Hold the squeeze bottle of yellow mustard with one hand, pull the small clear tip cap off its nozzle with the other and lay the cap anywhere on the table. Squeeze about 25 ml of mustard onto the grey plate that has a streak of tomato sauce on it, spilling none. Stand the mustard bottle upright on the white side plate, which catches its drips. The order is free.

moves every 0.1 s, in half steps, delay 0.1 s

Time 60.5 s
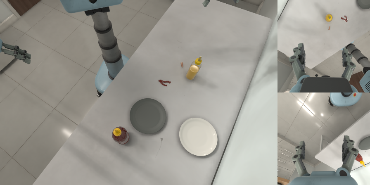C566 R364629340499600500598501522104e331522392 L579610397500600500403500477104e575561476

hold
R505502503502504496500 L505502498498502504500
R513508506504508491500 L514504494496504507500
R521514508508516484500 L526508488491506513500
R529518510511522479500 L537514485489508517500
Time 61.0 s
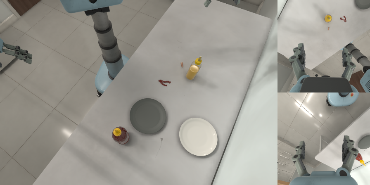C566 R366630341503600502598496518104e330522392 L581611396496600498402496479104e575562476

R533520510513526475500 L543520481485510521500
R534518508513528473500 L547524481480512521500
R533516505515528474500 L547528483477514520500
R531514505514528476500 L546534485475514519500
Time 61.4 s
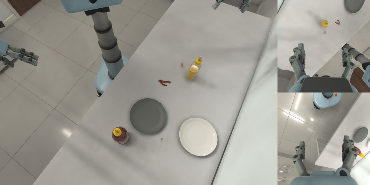C566 R373634343522597508598478499104e326527390 L590615392480597488403479488104e576567475

R532512503514528476500 L542538488476514517500
R530512499514528476500 L540540491475514514500e505566494
R528510498514528476500 L537542489472514511500e505568494
R528508498513530478500 L531548487470514512500e504546497
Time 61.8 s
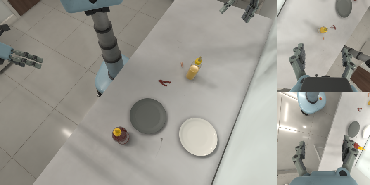C566 R379637343540591512590463477104e323532387 L598623390466590474406466503104e578577474

R526506497515530479500 L528552489471512508500e501526498
R522506496515528479500 L523554494471510508500e499510502
R521506495515528479500 L520558496470510505500e500488500
R520504492515530479500 L518558500470510503500e499512502
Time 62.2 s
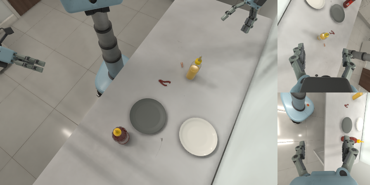C566 R385638342558581510575453453104e318539386 L604636388456579458410462521104e578584473

R520506492517530479500 L512562499468510502500
R518504491517530479500 L505566498468508502500
R518502491517530479500 L501572498468508502500
R515502492517530479500 L494572499467506499500
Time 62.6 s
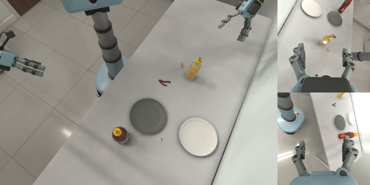C566 R389639340569572506557451435104e316543385 L606648389452569446412465534104e577592474

R513502491518530482500 L484572496465506498500
R512502490519528480500 L479574498468506497500
R512500490519528480500 L474576498468504497500
R512500490519530480500 L466574496466502496500
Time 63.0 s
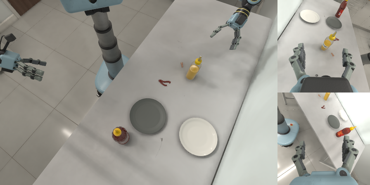C566 R392640338580560499532454417104e312550385 L601665388449552432414477546104e573610476

R511500492518530482500 L459574497467502495500
R508500493518530482500 L451572495467500495500
R506500492519530480500 L447566494469498495500
R505500494519530480500 L446558491471498495500
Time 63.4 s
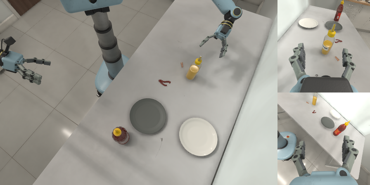C566 R394640336585551489511462408104e309554386 L593678388450538422414490550104e568620478

R504500496518530482500 L453546492478498495500
R504498496517530484500 L462534495483498498500
R504498496514528485500 L477520497489498499500
R504500497513522488500 L489508499
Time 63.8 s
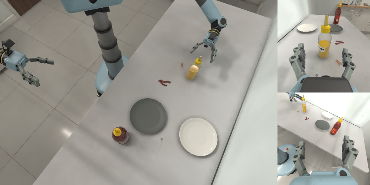C566 R395639335588542476487474404104e304561390 L584687386452527417413499550104e562631480

R500500500508514493500
R500500500
hold
hold
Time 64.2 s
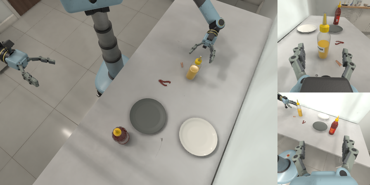C566 R395640335587539471477479405104e301565393 L583688386452526416413500550104e561632480

hold
L493504487
L485512472
L476520454
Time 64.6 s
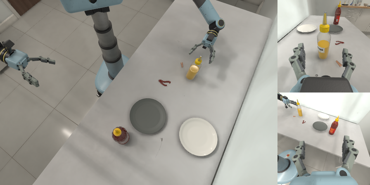C566 R395640335587539471477479405104e302565393 L582688385452526416413500550104e560632480

L470526444500500500481
L470524444
L472522450500500500474
L479516462
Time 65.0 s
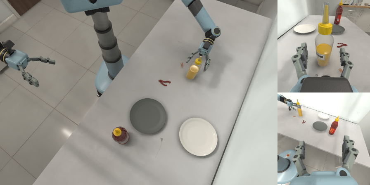C566 R395640334587539471477479405104e302565393 L576693374452526416413500550087e556640473

L484512474
L493506487
hold
hold
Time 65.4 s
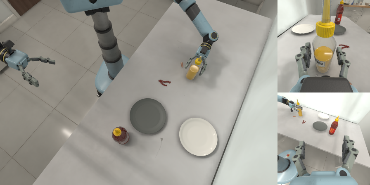C566 R395640334587539471477479405104e302565393 L573696369452526416413500550076e553644468

L500498500501500498466
hold
hold
hold
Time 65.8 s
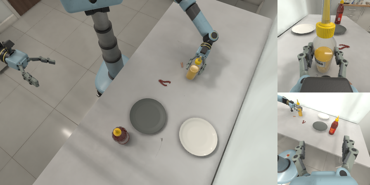C566 R395640334587539471477479405104e302565393 L573696369452527416413500550056e553643468

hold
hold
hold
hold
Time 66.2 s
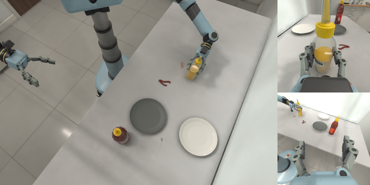C566 R395640334587539471477479405104e302565393 L573696369452527416413500550053e553643468

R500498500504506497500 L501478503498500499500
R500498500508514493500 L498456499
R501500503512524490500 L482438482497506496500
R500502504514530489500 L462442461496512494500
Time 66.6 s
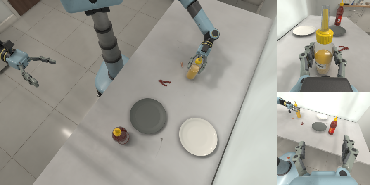C566 R395639334586537467471483406104e300567395 L573690369452526416413501550054e555641471

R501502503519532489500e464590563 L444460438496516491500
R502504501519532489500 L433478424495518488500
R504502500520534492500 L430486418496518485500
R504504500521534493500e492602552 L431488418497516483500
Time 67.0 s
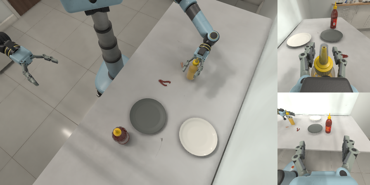C566 R395640335580536452449498414104e294583406 L561683356444527422420509560055e554643466

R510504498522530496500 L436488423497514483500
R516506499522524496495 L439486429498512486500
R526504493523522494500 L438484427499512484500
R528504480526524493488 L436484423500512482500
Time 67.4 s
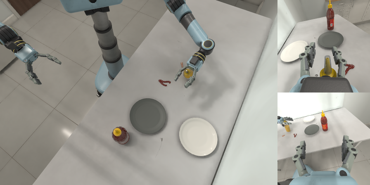C566 R397641334570542443433513427099e295611418 L548681340440532427428518567049e547649453

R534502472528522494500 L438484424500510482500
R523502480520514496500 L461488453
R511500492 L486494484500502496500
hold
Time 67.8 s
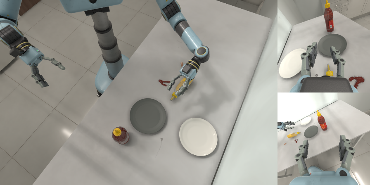C566 R403642329565548441425526439090e315642419 L537678328439538430434525571042e540651440

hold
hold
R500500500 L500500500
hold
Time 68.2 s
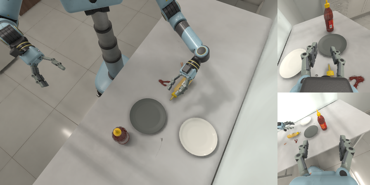C566 R403642329565548441425526439090e316643419 L537678328439538430434525571042e540651440

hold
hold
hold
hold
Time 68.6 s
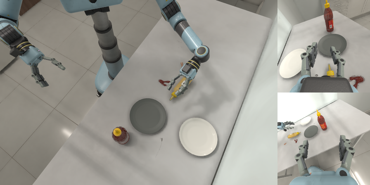C566 R403642330565548441425526439090e316643419 L537678328439538430434525571042e540651440

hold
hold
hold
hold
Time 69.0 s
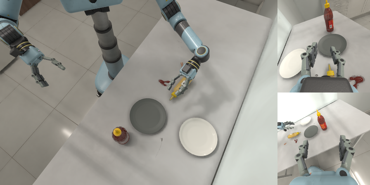C566 R403642330565548441425526439090e316643419 L537678328439538430434525571042e540651440

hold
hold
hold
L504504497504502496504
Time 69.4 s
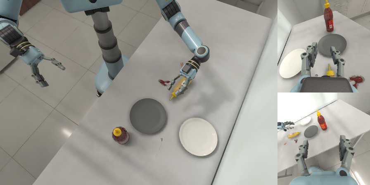C566 R403642330565548441425526439090e316643419 L537678328439538430434525571042e540651440

L509510496510504489512
L514516494518504482500
L519520494522504478512
L521524497526504475500
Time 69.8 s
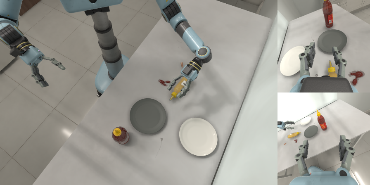C566 R403642330565548441425526439090e316643419 L539681327441549436439525575056e540650437

L524528501529502474511
L525528504530500475500
L526526506530500475511
L524524510532498476500
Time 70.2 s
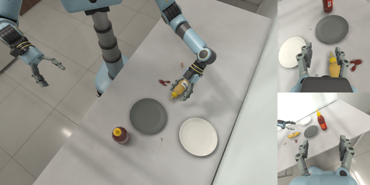C566 R403642330565548441425526439090e316643419 L544686327451570448444520580073e539647429

L523522512532496476511
L521520515532494476500
L521518520530494475511
L521516522530492475500
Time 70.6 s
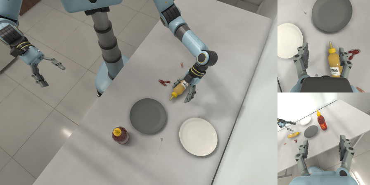C566 R403642330565548441425526439090e316643419 L549691330465587465444511582090e537645423

L518512522530492475510
L515510523532490476500
L512510526530490477500
L511506528530488477500
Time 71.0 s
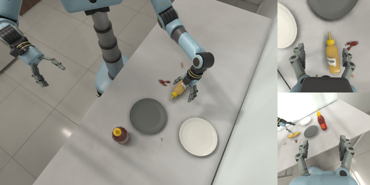C566 R403642330565548441425526439090e316643419 L553694334483597483440504580104e533645418

L507502530528486476500
L503500530528486476500
L498498530528486476500
L494494530526486475500
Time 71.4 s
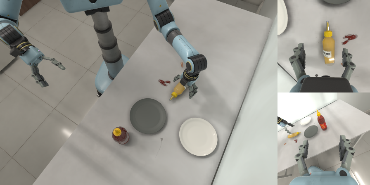C566 R403642330565548441425526439090e316643419 L554694340501600501433500574104e528645414

L492492529522486478500
L492494525518488482500
L494496517513492488500
L496498509508496493500
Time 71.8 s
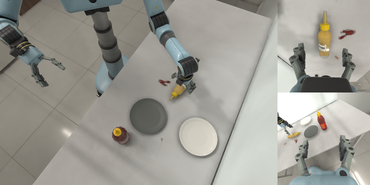C566 R403642330565548441425526439090e316643419 L553693346515598516426500568104e521647412

hold
hold
hold
L503516504500500500496
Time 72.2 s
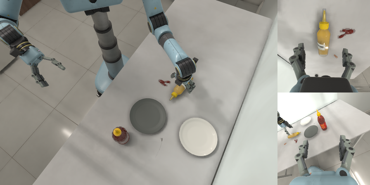C566 R403642330565548441425526439090e316643419 L553692346517597518426500567104e520647411

L507534508500498500478
L511554514
L514564516499498502478
L512568517499498502500
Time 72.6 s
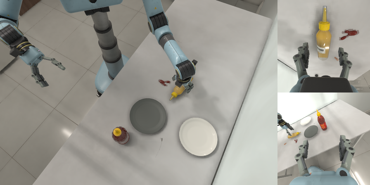C566 R403642330565548441425526439090e316643419 L554700348516597519425500566080e520647412

L511560514
L508546511498498499500
L507530508
L503516504
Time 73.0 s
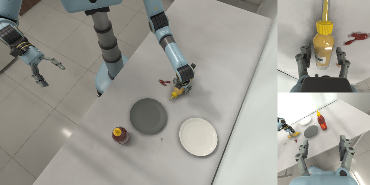C566 R403642330565548441425526439090e316643419 L557712351515597519424499565076e521649414

L501506503
hold
L500498500500500500466
hold
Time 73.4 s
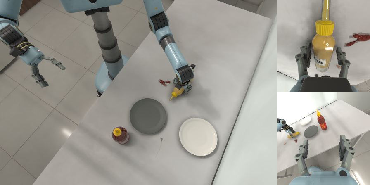C566 R403642330565548441425526439090e316643419 L557713351516597518424500565076e521649415

hold
hold
hold
hold
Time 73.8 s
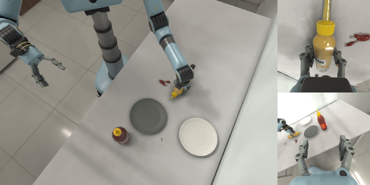C566 R403642330565548441425526439090e316643419 L557713351515597518424500565052e521649415

hold
hold
R514496503504502496492 L500474500
R529494501508506493479 L497450496
